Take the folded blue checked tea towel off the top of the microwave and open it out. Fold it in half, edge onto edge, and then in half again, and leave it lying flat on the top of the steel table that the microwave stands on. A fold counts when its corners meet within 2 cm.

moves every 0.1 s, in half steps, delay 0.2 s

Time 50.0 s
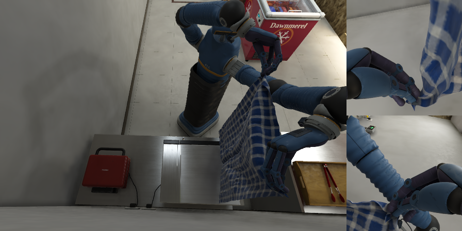C561 R580609356510553416597476496000t513536644i525539641m507549645r490541638e516644500 L564609263486558420599511490000t512465644i523460641m507451644r490458638e627664380

R448518515508500501500 L448518515506504497500
R426526516510500501500 L427528516508504497500
R420530517510500501500 L420532519508504497500
R424534516510500501500 L426536518510504497500
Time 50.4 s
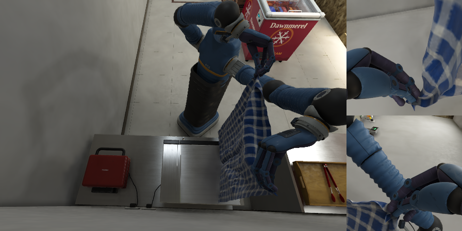C561 R574613357509557418597477495000t513536644i525538641m507549645r490541638e512645501 L557612264485560422599510489000t512465644i522461641m507451644r490458638e624665379

R432540517512500502500 L432538517510502497500
R436540517510500503500 L438540517510502497500
R440544516510500501500 L439546514512504496500e458512500
R439550514510500501500 L439550514512504496500
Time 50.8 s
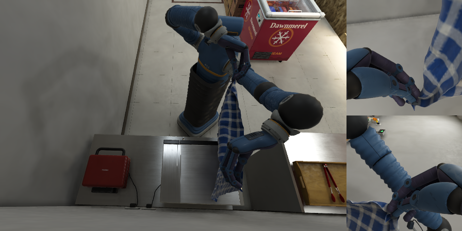C561 R557622360509563423598479494000t513536644i525538641m507549645r490541638e501647504 L540621267485566426599508488000t512465644i522461641m507451644r490458638e617667378

R439552514510500501500 L439552514512502496500
R439556514510500501500 L439554514512504496500
R439554514510500501500 L440554516512504496500
R441554514512500502500 L442554516512502496500
